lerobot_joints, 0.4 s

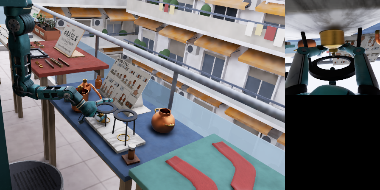R joints 47 -8 107 3 -51 -86, 444 -240 74, 90 2 -44, 23 83 51, 73, tips 0 -24 150, 22 13 153, -73 42 152. Torso joints 633. Base. Camera -281 -1400 822, 60 69 -41, 78 -61 11
{"j1.pos": 46.9, "j2.pos": -7.5, "j3.pos": 106.8, "j4.pos": 2.7, "j5.pos": -51.0, "j6.pos": -85.5, "grip.pos": 49, "thumb_x.pos": 0.0, "thumb_y.pos": -24.1, "thumb_z.pos": 149.8, "index_x.pos": 22.3, "index_y.pos": 12.9, "index_z.pos": 152.9, "middle_x.pos": -72.8, "middle_y.pos": 42.0, "middle_z.pos": 152.2, "t1.pos": 632.9, "forward.pos": 0.0, "left.pos": 0.0, "turn_left.pos": 0.0}

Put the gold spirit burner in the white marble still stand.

{"j1.pos": 52.4, "j2.pos": -11.0, "j3.pos": 110.8, "j4.pos": 7.9, "j5.pos": -52.1, "j6.pos": -92.4, "grip.pos": 51, "thumb_x.pos": 0.0, "thumb_y.pos": -26.7, "thumb_z.pos": 153.5, "index_x.pos": 21.8, "index_y.pos": 12.9, "index_z.pos": 151.9, "middle_x.pos": -72.4, "middle_y.pos": 42.1, "middle_z.pos": 152.2, "t1.pos": 632.8, "forward.pos": 0.0, "left.pos": 0.0, "turn_left.pos": 0.0}
